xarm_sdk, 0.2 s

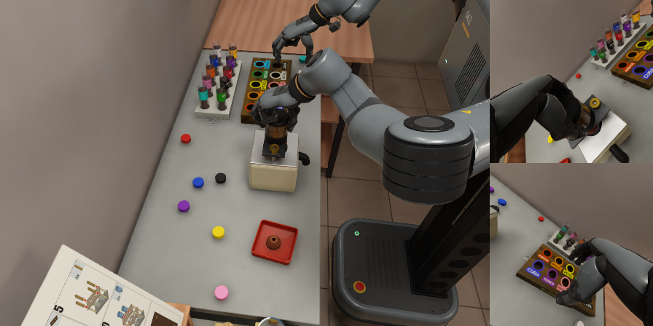R 490 -259 996, 1 0 -100, 100 -1 1, 73, tips 17 2 123, 28 91 125, 6 91 125, -13 40 67. L 513 46 1009, 0 1 -100, -98 22 0, 51, tips 17 -9 124, 26 -76 124, 6 -76 125, -14 -42 56. Base. Camera 472 717 1642, 12 -64 -76, -99 -16 -2
right.set_servo_cartesian([489.9, -259.4, 996.4, 179.3, -0.1, 89.6])
right.set_gripper_position(643)
right.move_thumb(16.8, 1.9, 123.5)
right.move_index(27.6, 90.6, 124.7)
right.move_middle(5.6, 91.3, 124.7)
right.move_ring(-13.1, 40.3, 66.7)
left.set_servo_cartesian([513.0, 46.4, 1008.8, 179.8, 0.3, -102.5])
left.set_gripper_position(451)
left.move_thumb(17.1, -8.7, 123.5)
left.move_index(26.2, -76.1, 124.3)
left.move_middle(5.6, -76.3, 124.6)
left.move_ring(-13.5, -42.4, 56.3)
base.move(0.0, 0.0, 0.0)

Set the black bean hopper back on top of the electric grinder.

right.set_servo_cartesian([489.7, -260.4, 996.2, 179.3, -0.1, 89.6])
right.set_gripper_position(646)
right.move_thumb(17.1, 1.8, 123.5)
right.move_index(27.6, 91.2, 124.6)
right.move_middle(5.6, 91.8, 124.7)
right.move_ring(-13.3, 40.3, 66.8)
left.set_servo_cartesian([512.6, 45.5, 1006.7, 179.6, 0.3, -102.5])
left.set_gripper_position(330)
left.move_thumb(17.5, -11.1, 123.5)
left.move_index(26.2, -75.0, 124.3)
left.move_middle(5.6, -75.3, 124.5)
left.move_ring(-13.4, -42.4, 56.2)
